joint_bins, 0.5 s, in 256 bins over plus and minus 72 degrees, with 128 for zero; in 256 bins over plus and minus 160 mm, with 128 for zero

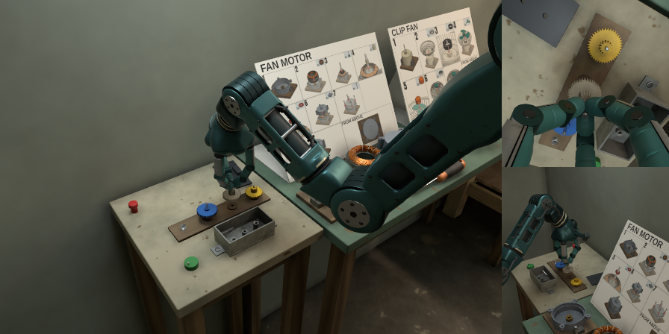R joints -15 21 107 -17 -91 -159, 518 84 82, 0 0 -100, -98 21 0, 1, tips 0 -9 152, 7 4 152, -7 4 152. Torso joints 704. Base. Camera -24 519 606, 61 -55 -57, -68 -74 -1

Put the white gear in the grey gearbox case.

111 121 148 120 112 134 0 128 128 128 128 128 128 128 128 128 128 128 128 128
